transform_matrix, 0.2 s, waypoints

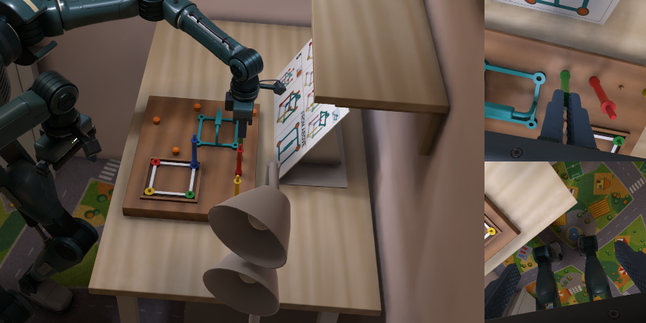R 412 -60 316, 0 0 -100, 0 -100 0, 110. L 557 389 138, 0 1 -100, 42 -91 -1, 6. Base. Camera 1065 -677 1262, -29 63 -72, 88 47 5
right matrix: 1.000 0.000 0.000 0.412 0.000 -1.000 0.000 -0.060 0.000 0.000 -1.000 0.316; gripper: 0.110
left matrix: 0.908 0.419 0.002 0.557 0.419 -0.908 0.008 0.389 0.005 -0.006 -1.000 0.138; gripper: 0.006
base: 0.000 0.000 0.000

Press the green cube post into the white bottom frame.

left matrix: 0.909 0.417 0.003 0.538 0.417 -0.909 0.005 0.365 0.005 -0.003 -1.000 0.179; gripper: 0.000
base: -0.001 0.001 0.000
